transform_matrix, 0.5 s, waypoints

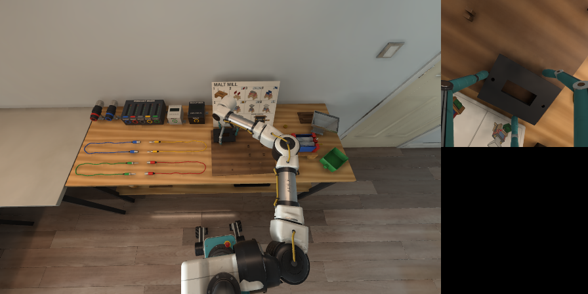R 741 -124 28, 0 0 -100, 8 100 0, 128, tips 0 -68 199, 63 36 200, -61 35 200. Base. Camera 153 -14 979, 47 -6 -88, -13 -99 0
matrix: -0.997 0.081 -0.002 0.741 0.081 0.997 0.002 -0.124 0.002 0.002 -1.000 0.028; gripper: 0.128; thumb: 0.000 -0.068 0.199; index: 0.063 0.036 0.200; middle: -0.061 0.035 0.200
base: 0.000 0.000 0.000

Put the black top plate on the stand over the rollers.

matrix: -0.997 0.082 0.007 0.741 0.082 0.997 -0.009 -0.124 -0.007 -0.008 -1.000 0.028; gripper: 0.104; thumb: 0.000 -0.062 0.199; index: 0.055 0.032 0.200; middle: -0.053 0.030 0.200
